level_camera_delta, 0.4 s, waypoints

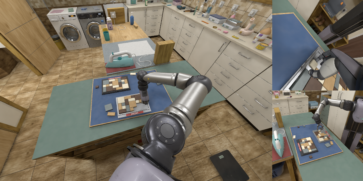R 62 596 370, -4 98 20, 21 20 -96, 19, tips 13 17 104, 13 62 105, 6 36 62, -8 34 55. Base. Head -57 52. Camera 636, 0 79 61, 100 0 0

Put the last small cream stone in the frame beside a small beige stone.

R495500516500500500499t500500500i500499500m500500500r500500500 B500500500
